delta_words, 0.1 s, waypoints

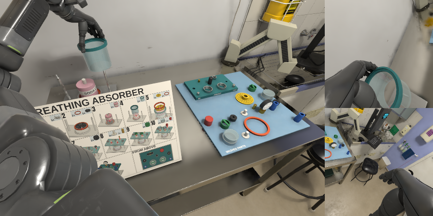R 537 68 -55, 0 100 0, 66 0 75, 96, tips 15 -12 123, 21 106 124, 4 106 125, -13 107 122, -28 104 102. L -286 265 639, 1 100 0, -32 0 -95, 96, tips 16 17 120, 21 -109 122, 5 -108 125, -12 -105 123, -28 -103 103. Base. Head 41 45. Camera 552, 0 71 70, 100 0 0

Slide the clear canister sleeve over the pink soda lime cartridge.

R right 0 tipaway 0t500500500 L left 29 up 1 near 6 cw 1t497488502i498514504m501510502r502505501l500500500 B500500500
